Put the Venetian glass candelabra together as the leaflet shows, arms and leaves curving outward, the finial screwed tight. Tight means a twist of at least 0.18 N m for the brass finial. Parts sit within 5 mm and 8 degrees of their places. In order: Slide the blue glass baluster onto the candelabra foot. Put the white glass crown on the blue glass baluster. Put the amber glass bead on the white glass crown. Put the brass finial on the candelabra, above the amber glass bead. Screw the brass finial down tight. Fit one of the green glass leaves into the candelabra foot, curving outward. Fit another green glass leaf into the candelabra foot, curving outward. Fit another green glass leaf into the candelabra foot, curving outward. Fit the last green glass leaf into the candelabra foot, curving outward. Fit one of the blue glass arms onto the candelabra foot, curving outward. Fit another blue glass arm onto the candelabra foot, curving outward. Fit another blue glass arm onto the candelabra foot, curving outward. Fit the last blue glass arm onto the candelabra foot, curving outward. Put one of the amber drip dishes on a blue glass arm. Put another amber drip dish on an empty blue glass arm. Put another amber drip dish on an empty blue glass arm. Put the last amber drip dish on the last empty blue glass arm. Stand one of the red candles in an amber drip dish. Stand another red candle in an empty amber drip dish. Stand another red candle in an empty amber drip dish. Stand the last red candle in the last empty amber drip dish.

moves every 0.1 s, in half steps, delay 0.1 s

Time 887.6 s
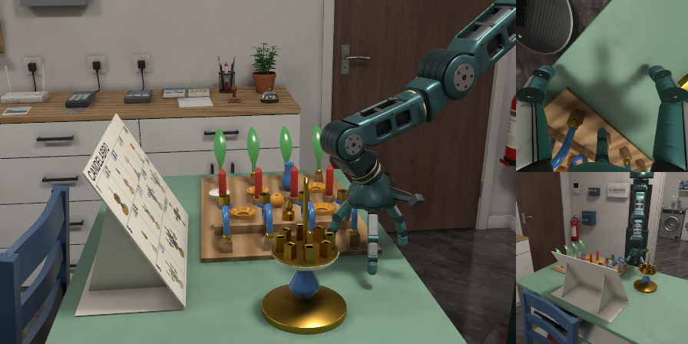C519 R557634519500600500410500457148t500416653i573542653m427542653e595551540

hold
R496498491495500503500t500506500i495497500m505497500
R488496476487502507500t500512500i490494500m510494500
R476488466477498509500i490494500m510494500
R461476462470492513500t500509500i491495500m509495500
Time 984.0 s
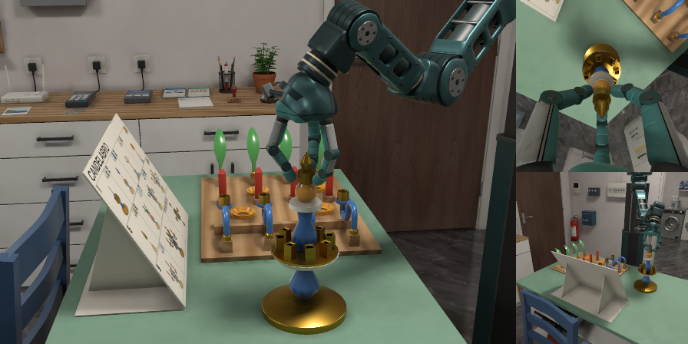C519 R522580478500600501595499530033t500475652i521512652m478512653e584550521

R500500500
hold
hold
Rt500503500i496498500m503498500
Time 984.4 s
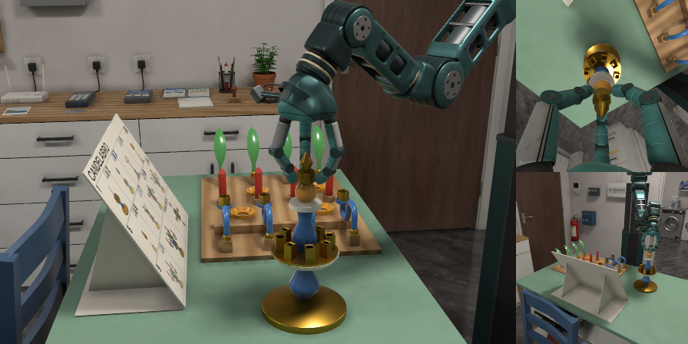C519 R522580478500600500588500548033t500475652i522512653m478512653e583552524

R500500500500502500500t500504500i495497500m505497500
Rt500504501
R500500500500502500500t500504500i495497499m505497499
R500500500500504500500t500505500i499499500m505497500
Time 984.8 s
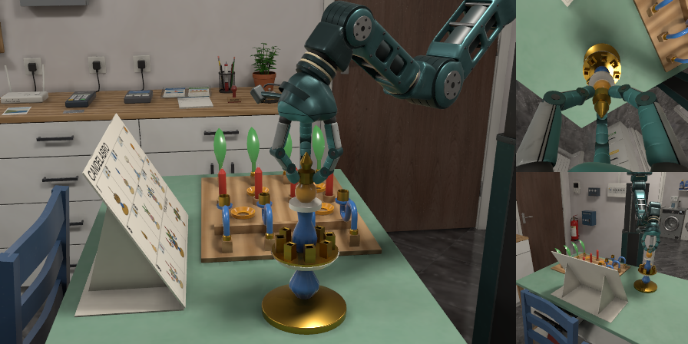C519 R522581478500600500588500547025t500479653i518510653m482510653e583552524

R500500500500510500500t500505498i493496497m507496497
R500500500500546500500t500509495i487493493m512493493
R500500502500588500500t500513493i482489489m517490489
R500500500500612500500i483490490
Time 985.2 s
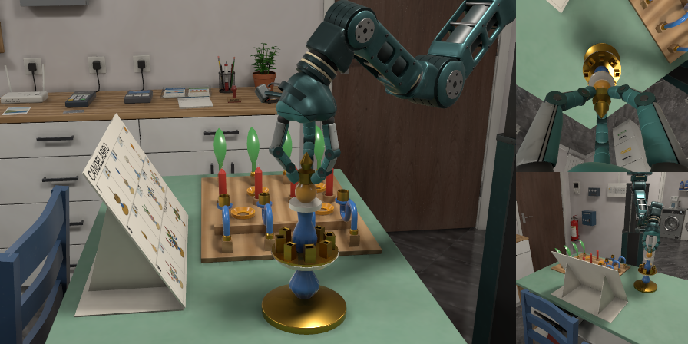C519 R522581478500600500596500527022t500480652i516509652m483510653e584552523

R500498500502614500500
R500498500502614500500t500511495i484491492
R500498500500612500500
R500498500500600502500
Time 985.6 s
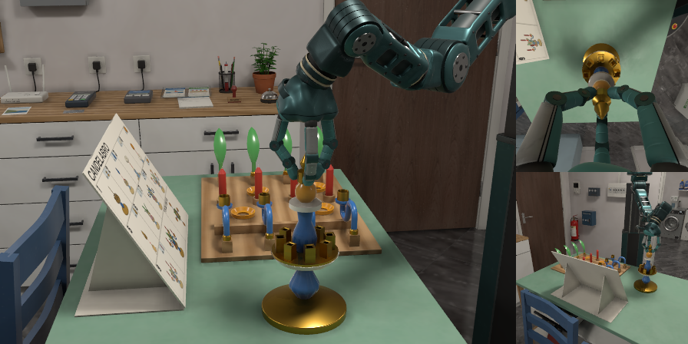C519 R522581478501600500586499449021t500481652i516509652m484509652e582543515

R500498498500586500500
R498498498500574500500
R498498500500548500500
hold
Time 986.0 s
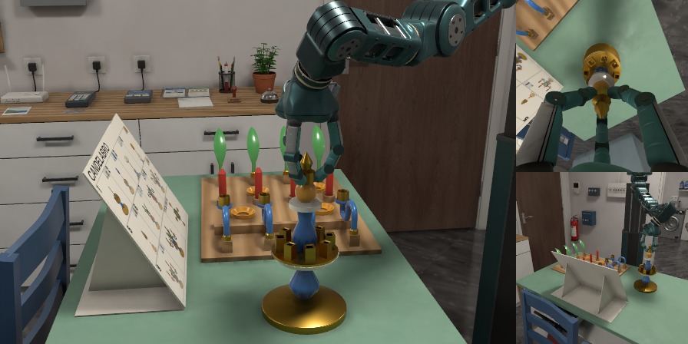C519 R522581478500600500543500410021t500481652i516509652m484509652e577527510

hold
hold
Rt500506498i491495496m509495496
R500498500500498500500t500501500i499499500m501499500
Rt500499500i501500500m499500500
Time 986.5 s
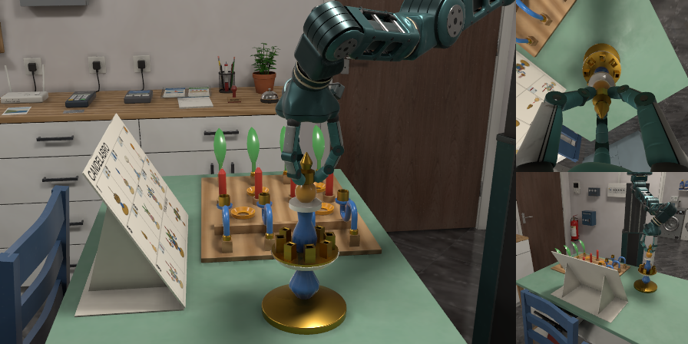C519 R522581478500600500540500408022t500480652i516509652m483510652e576523509

R498498500500492500500t500499500i501501500m499501500
R498500500500466500500t500498499i501501499m499501499
R500500500500438500500t500497499i502501499m498501499
R502502502500420500500
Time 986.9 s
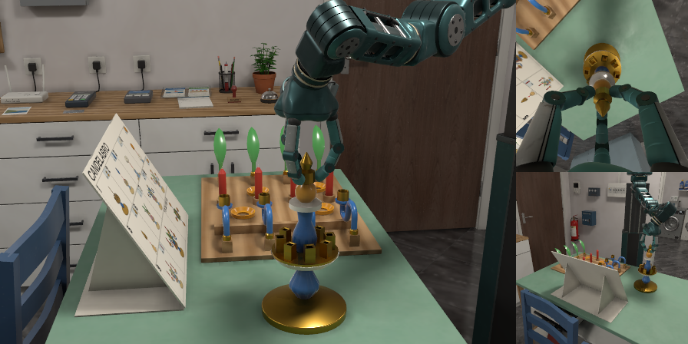C519 R522580478500600500554500416026t500478652i519511653m482510652e577527510

R502500502500406500500t500499500m498501500
R502502502500392500500i502501500m498501500
R500500502500386500500t500499501
R498500502500384500500
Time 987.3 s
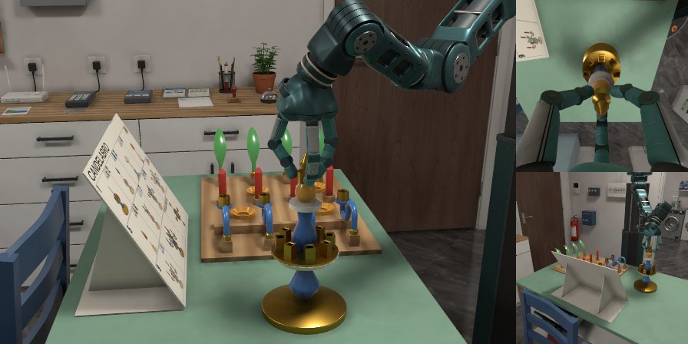C519 R522581478501600500595499470030t500477652i520512652m480512652e583543515

R498500502500384500500
R498500502498394502500
R498500500498434502500
hold
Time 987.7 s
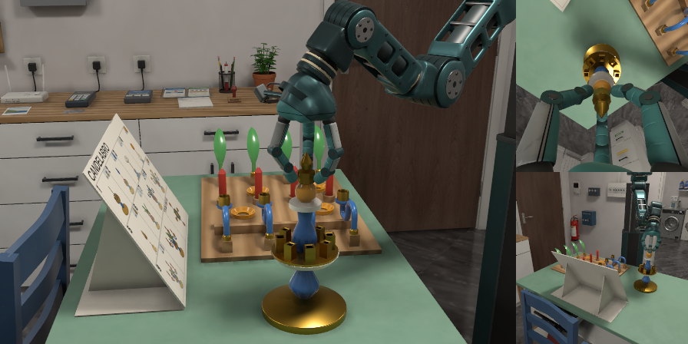C519 R522580478500600500590500544032t500475652i521512652m479512652e583552523

hold
hold
Rt500503500i498499500m502499500
R500500502500502498500t500505500i496498500m503498500
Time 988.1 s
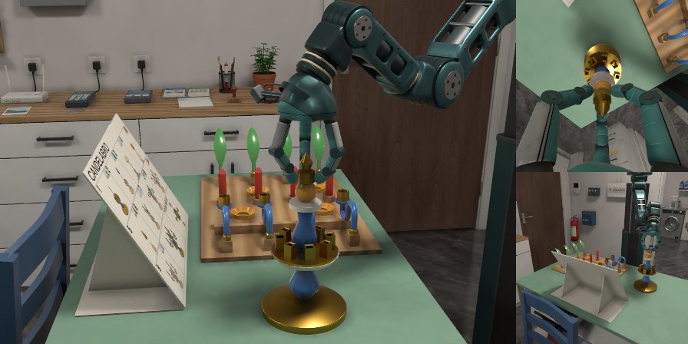C519 R522580478500600500588500548032t500476652i521512652m479512652e583552524

Rt500505500m503498501
R500500500500502500500t500505500i496498500m503498500
R502500500500504500500t500499500i496498500m504498500
R502500500500510500500t500499500i496498500m500500499
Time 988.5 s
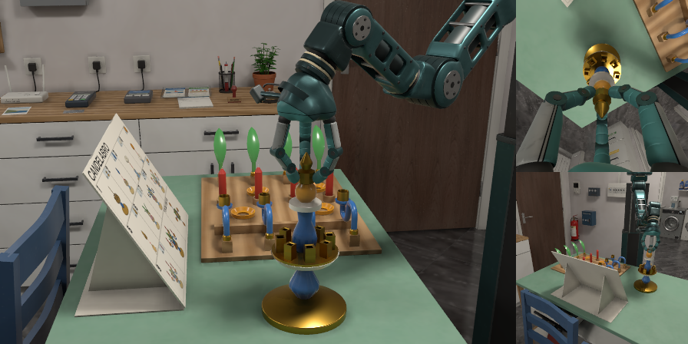C519 R522580478500600500588500547025t500480653i518510652m482511653e583552524

R502500502500546500500t500505498i496498498m504498498
R500502500500588500500t500511496i490494495m510494495
R500500498500612500500t500515494i485491491m517490492
R501500496502616500500t500514494i485491491m517490491
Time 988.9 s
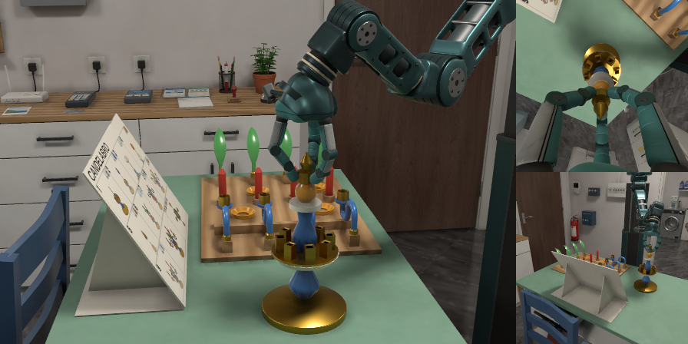C519 R522581479501600499600500507022t500481652i516509652m482510652e584551522

R500500498502616500500
R500498498502614500500
R498498498502600502500
R498498498502584502500
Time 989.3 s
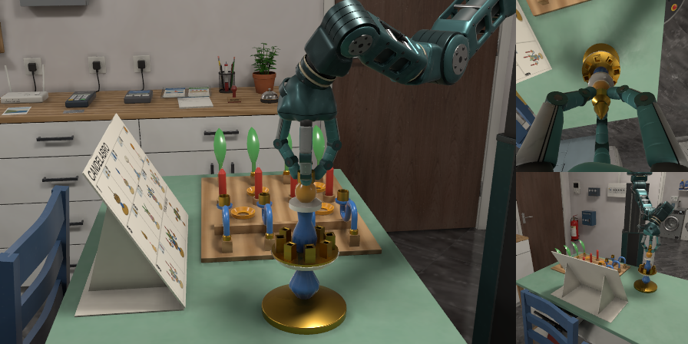C519 R522581478501600499575499433021t500481652i515509652m483510652e581539514

R498498498500574500500
R498498500500550500500
hold
hold
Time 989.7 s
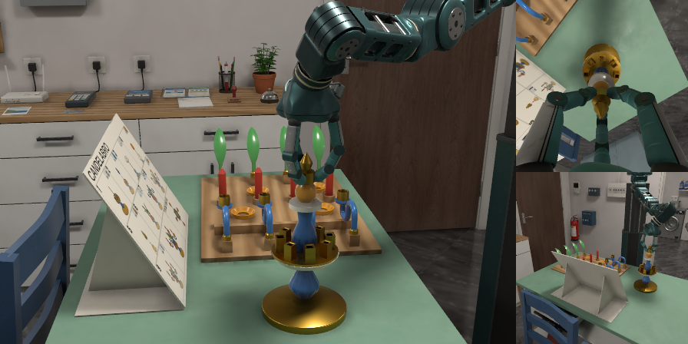C519 R523581478500600500540500408021t500481652i515509652m483510652e576524509

hold
Rt500507497i492496496m510495496
R496498501500498500500t500501500i499500500m501499500
Rt500499500i501500500m499500500
R498498500500492500500t500498500i501501500m499501500
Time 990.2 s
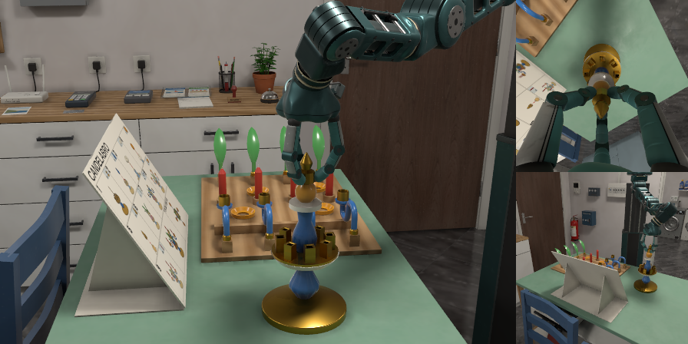C519 R522581478500600500541500409023t500481653i517510652m482510652e576523509

R498500500500466498500t500498499i501501499m498501499
R500502500500440498500t500497499i501501499m498501499
R500502500500420500500t500497500i502501499m498501500
R502500500500406500500
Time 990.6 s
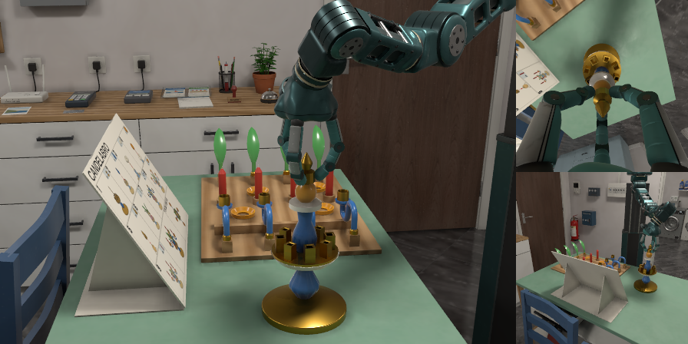C519 R522581478501600500565500424028t500478652i519511652m480511652e578531511

R502500502500392500500
R501500504498386500500t500499500
R498500502498384500500i501501501m499500500
R498500502498384502500
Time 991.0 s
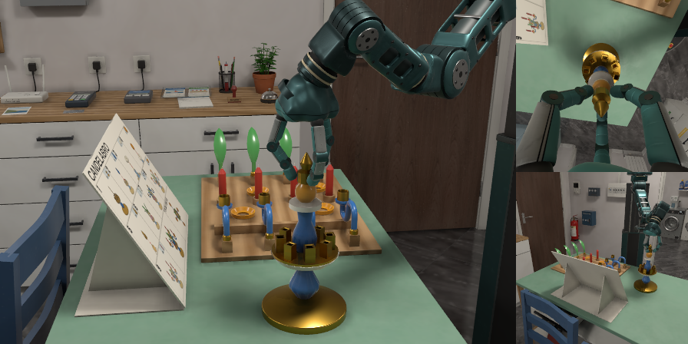C519 R522580478501600500599499490031t500476652i520512652m479512652e583546517

R498500502500394502500
R500500502500434500500
R500500500
hold
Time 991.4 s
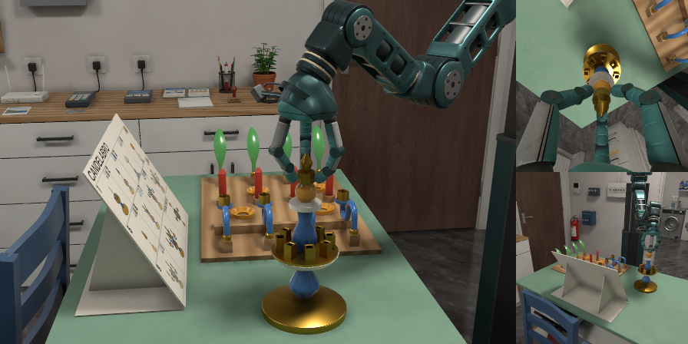C519 R522580478500600500588500548032t500475652i521512653m479512652e583552524

hold
Rt500503500i497498500m502499500
R500500500500502500500t500505500i495497500m504498500
hold
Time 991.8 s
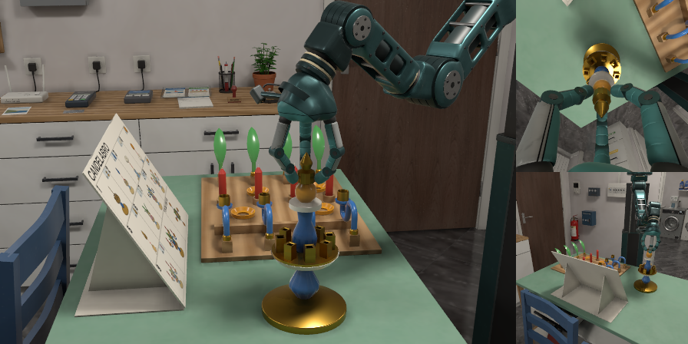C519 R522580478500600500588500548030t500477652i520512653m480512652e583552524

R500500500500502500500t500505500i495497500m504498500
R500500500500504500500t500500499i499500500m504498500
R502500500500510500500t500503499i496497498m503498499
R502500500500546500500t500508496i489494494m510494495
